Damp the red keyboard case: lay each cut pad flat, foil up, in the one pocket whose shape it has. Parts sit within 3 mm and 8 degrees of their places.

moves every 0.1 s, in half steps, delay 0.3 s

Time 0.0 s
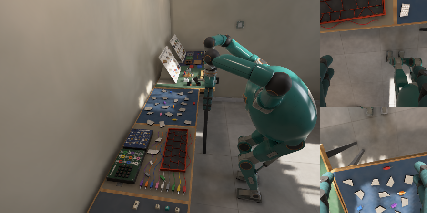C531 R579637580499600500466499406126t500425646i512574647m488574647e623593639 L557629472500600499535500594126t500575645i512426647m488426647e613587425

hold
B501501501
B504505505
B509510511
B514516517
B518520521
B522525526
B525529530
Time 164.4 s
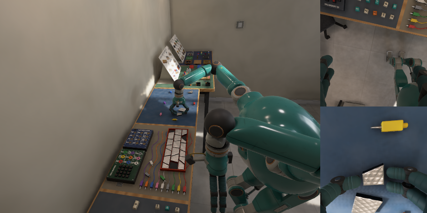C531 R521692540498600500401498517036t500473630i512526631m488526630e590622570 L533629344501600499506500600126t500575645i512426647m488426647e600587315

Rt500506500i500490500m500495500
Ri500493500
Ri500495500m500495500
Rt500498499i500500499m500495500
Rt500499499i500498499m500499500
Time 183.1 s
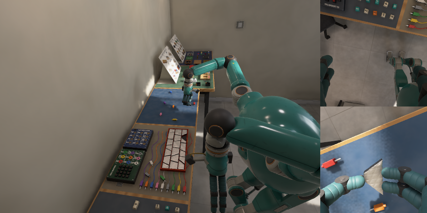C531 R538680548499600499462499407023t500479629i512519630m488519630e609613571 L533629344501600499506501600126t500575645i512426647m488426647e600587315

R476502379498426499500
R475504381497426501500e398518478
R474504382497426501500e394516468
R474504382498424499500e390518457
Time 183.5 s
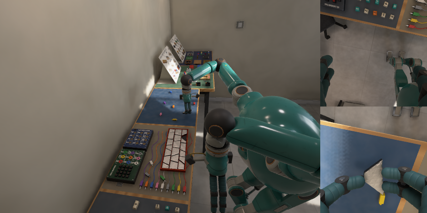C531 R533680522501600499517499402023t500479629i512519630m488519630e590618570 L533629344501600499506501600126t500575645i512426647m488426647e600587315

R474508382498422499500e388524446
R475510385498420499500e393522435
R476514389498416499500e401522427
R478518399497418501500e416522427
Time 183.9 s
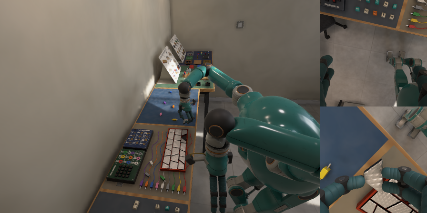C531 R527681496502600499568498427023t500479629i512519630m488519630e567622560 L533629344501600499506501600126t500575645i512426647m488426647e600587315

R485520428499438502500
R494520463500460500500
R497512486
R499506497497496501500
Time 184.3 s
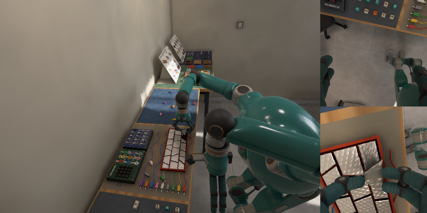C531 R523685476502600500597498475023t500479629i512519630m488519630e549627546 L533629344501600499506501600126t500575645i512426647m488426647e600587315

hold
R502500501500500500500
hold
R500500500
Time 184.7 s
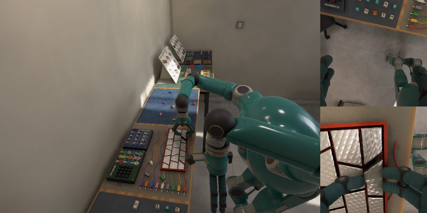C531 R523686474502600499598498483023t500479629i512519630m488519630e547628545 L533629344500600499506500600126t500575645i512426647m488426647e600587315

R500506500
R502512501
R502514501
R500512500i500498500
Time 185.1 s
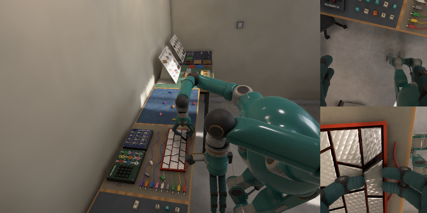C531 R523687474502600500598498483023t500479629i512519630m488519630e547628544 L533629344500600500506500600126t500575645i512426647m488426647e600587315

R500508500t500501500i500499500m500499500
Rt500499500i500501500m500501500
Rt500497500i500502500m500502500
Ri500503500m500503500
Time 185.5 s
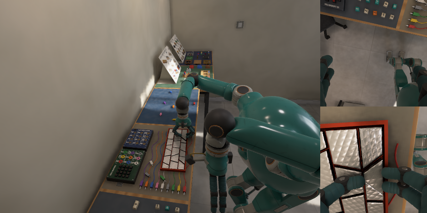C531 R523689474502600500598498483023t500479630i512519631m488519630e547629545 L533629344501600500506500600126t500575645i512426647m488426647e600587315

Ri500503500m500503500
hold
hold
Ri500501500m500501500
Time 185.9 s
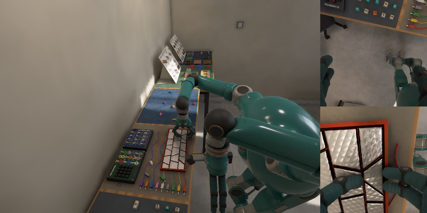C531 R523689474502600500598498483029t500476629i512522631m488522631e547629545 L533629344501600500506500600126t500575645i512426647m488426647e600587315

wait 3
R500484500t500496500i500504500m500504500
R500462500t500491501i500509501m500509501
R501426507i500509500m500509500
R504398515t500494500i500506500m500506500
R508386523e523446512
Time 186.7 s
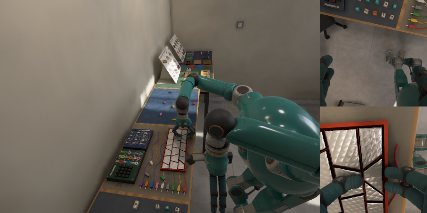C531 R523687474502600500598498483033t500474629i512525631m488525631e547628545 L533629344501600500506500600126t500575645i512426647m488426647e600587315

R508392527e526446511
R507420525
R506452518
R502478510
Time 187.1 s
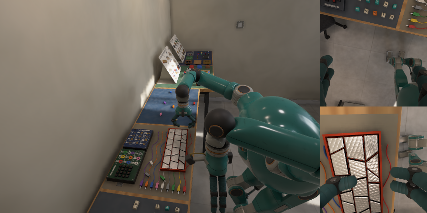C531 R524665477501600499598498483048t500467630i512532631m488532631e552617547 L533629344500600500506500600126t500575645i512426647m488426647e600586315

R501494503
R500500500
hold
R500500500
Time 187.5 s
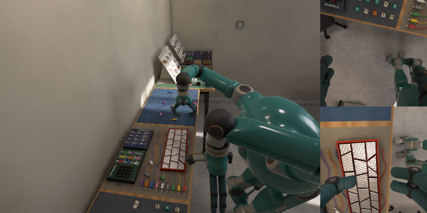C531 R525656481502600499598498483049t500466630i512532631m488532631e554615548 L533629344501600500506500600126t500575645i512426647m488426647e600587315

hold
hold
hold
hold
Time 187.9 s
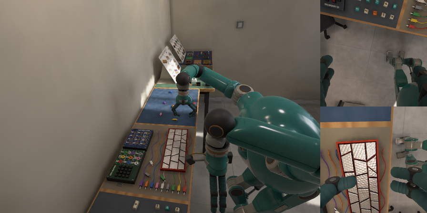C531 R525656481502600500598498483049t500466630i512532631m488532631e554615548 L533629344500600500506500600126t500575645i512426647m488426647e600587315

hold
hold
hold
hold
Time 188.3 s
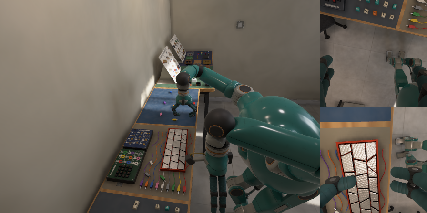C531 R525656481502600500598498483049t500466630i512532631m488532631e554615548 L533629344500600500506500600126t500575645i512426647m488426647e600587315

done
